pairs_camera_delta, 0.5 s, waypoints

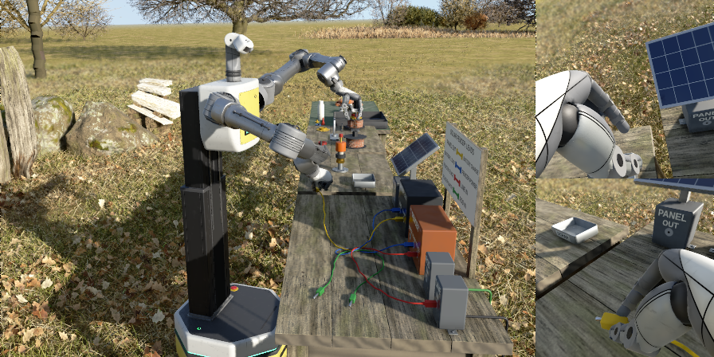R 217 41 2244, -14 63 76, 97 -7 24, 2, tips 16 37 134, 17 62 135, 7 47 72, -11 45 63. L 394 -285 2391, 7 100 6, -98 8 -19, 17, tips 15 -27 134, 16 -74 135, 7 -47 80, -11 -44 71. Base. Camera 812, -2 -96 -29

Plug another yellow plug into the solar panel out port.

R: position x=+43 y=-11 z=+6 rotation rx=-0.4 ry=+16.5 rz=+13.2 grip=-2 thumb thumb_x=+5 thumb_y=+36 thumb_z=-18 index index_x=+8 index_y=-35 index_z=-20 middle middle_x=+0 middle_y=+0 middle_z=-3 ring ring_x=+0 ring_y=+1 ring_z=-2 | L: position x=+0 y=+0 z=+0 grip=-1 thumb thumb_x=+0 thumb_y=+0 thumb_z=+0 index index_x=+0 index_y=+0 index_z=-1 middle middle_x=+0 middle_y=+0 middle_z=+0 ring ring_x=+0 ring_y=+0 ring_z=+0 | base forward=+0 left=+0 turn_left=+0.0
